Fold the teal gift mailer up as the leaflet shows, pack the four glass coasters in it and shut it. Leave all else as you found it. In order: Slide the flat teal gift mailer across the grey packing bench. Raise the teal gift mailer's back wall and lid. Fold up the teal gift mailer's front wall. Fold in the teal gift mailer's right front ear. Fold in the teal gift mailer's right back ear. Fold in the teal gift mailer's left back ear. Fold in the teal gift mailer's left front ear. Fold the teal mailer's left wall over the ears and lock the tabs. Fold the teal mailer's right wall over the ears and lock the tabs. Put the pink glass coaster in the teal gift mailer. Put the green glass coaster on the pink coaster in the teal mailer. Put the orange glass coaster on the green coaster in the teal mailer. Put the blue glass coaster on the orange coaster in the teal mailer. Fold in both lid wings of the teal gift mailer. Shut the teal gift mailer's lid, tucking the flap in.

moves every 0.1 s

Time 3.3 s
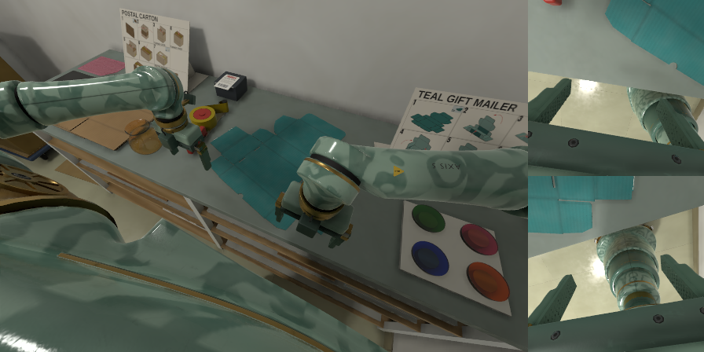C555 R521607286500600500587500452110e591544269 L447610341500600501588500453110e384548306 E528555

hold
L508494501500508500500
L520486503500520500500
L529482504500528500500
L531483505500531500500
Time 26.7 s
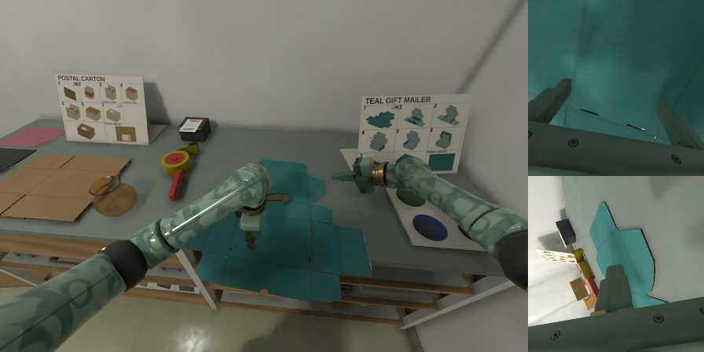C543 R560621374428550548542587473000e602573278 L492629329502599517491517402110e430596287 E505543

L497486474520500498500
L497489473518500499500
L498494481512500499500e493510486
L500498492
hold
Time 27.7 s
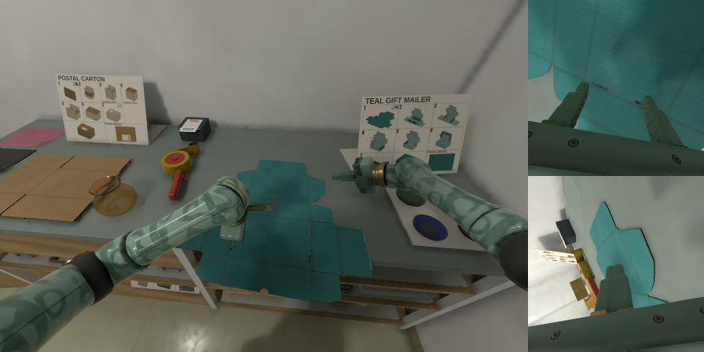C543 R560621374428550548542587472000e602573278 L481624331503594535489535407068e417596283 E505543

L461502544493502501460
L460506543492502501461e491488507
L461514542491502501500
L464521537490503501500
L474523526494502501500
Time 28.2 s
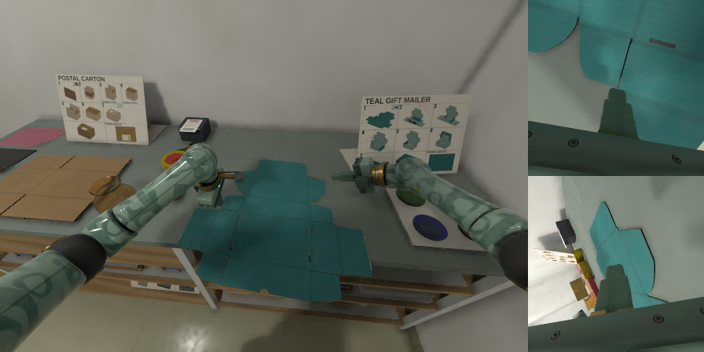C543 R560621374428550548542587472000e602573278 L461629353503598519485520403000e413589288 E505543

L485521514498501501500
L492516505
L496512501
L498507496
L499503492
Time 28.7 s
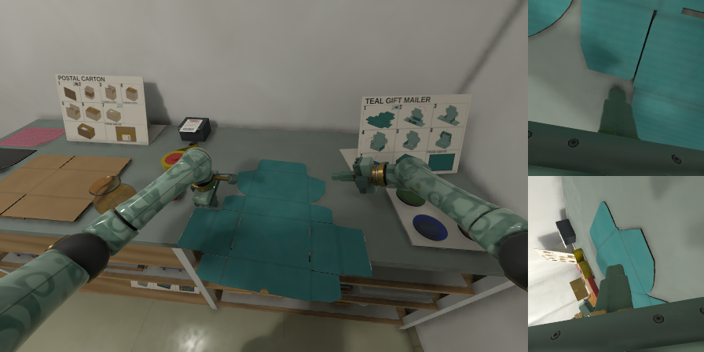C543 R560621374428550548542587472000e602573278 L456637357503598517484518403000e414590288 E505543

L498502486
L497502483499500500500
L497502481
L497501482
L499496489
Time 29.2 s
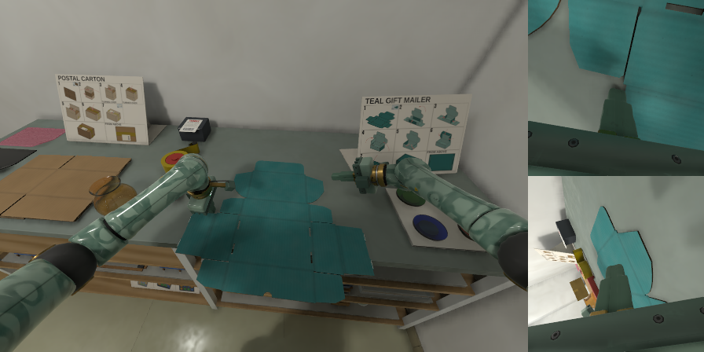C543 R560622374428550548542587473000e602573278 L455637351503598518484518403000e408592284 E505543

L502489495500500500533
L515476491504499499500
L528468481508498499540
L538472472510497499540
L544482466509497499540e514511497
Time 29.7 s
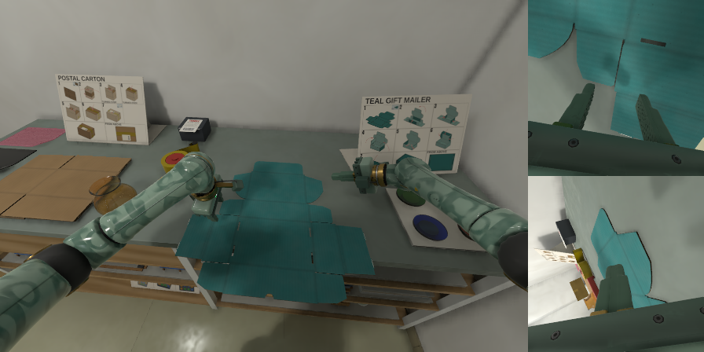C543 R560621374428550548542587473000e602573278 L464626343503596527487528405069e408592284 E505543

L547490463508497499532e521515497
L546494462507498499530e526515498
L546497462506498499500e530515497
L543498465505499499500
L528499477503499499500
